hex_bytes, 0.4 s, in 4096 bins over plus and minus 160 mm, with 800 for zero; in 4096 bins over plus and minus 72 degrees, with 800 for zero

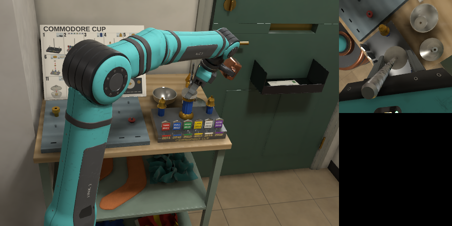R 132 661 1116, -40 91 9, 22 0 98, 57. Camera 1590, 5 57 82, 100 -8 0

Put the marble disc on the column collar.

7F380081E800800800936
